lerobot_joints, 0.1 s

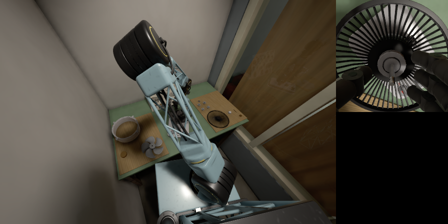R joints -43 41 -54 122 50 44 99, 595 -8 963, -1 0 -100, -81 -59 1, 63, tips 0 -42 175, 30 36 178, 0 44 178, -30 36 177. Torso joints 554. Base. Camera 15 191 1699, 61 -10 -78, -16 -99 0
{"j1.pos": -42.6, "j2.pos": 40.8, "j3.pos": -54.3, "j4.pos": 122.3, "j5.pos": 49.9, "j6.pos": 43.8, "j7.pos": 99.0, "grip.pos": 42, "thumb_x.pos": 0.0, "thumb_y.pos": -42.3, "thumb_z.pos": 175.5, "index_x.pos": 30.3, "index_y.pos": 36.3, "index_z.pos": 177.6, "middle_x.pos": 0.0, "middle_y.pos": 44.4, "middle_z.pos": 178.2, "ring_x.pos": -30.3, "ring_y.pos": 36.1, "ring_z.pos": 177.1, "t1.pos": 554.5, "forward.pos": 0.0, "left.pos": 0.0, "turn_left.pos": 0.0}

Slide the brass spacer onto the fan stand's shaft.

{"j1.pos": -43.3, "j2.pos": 40.2, "j3.pos": -55.3, "j4.pos": 122.1, "j5.pos": 48.7, "j6.pos": 44.7, "j7.pos": 99.9, "grip.pos": 43, "thumb_x.pos": 0.0, "thumb_y.pos": -43.6, "thumb_z.pos": 176.2, "index_x.pos": 30.3, "index_y.pos": 41.0, "index_z.pos": 178.2, "middle_x.pos": 0.0, "middle_y.pos": 44.2, "middle_z.pos": 178.2, "ring_x.pos": -30.3, "ring_y.pos": 40.8, "ring_z.pos": 177.7, "t1.pos": 554.4, "forward.pos": 0.2, "left.pos": 0.0, "turn_left.pos": 0.0}
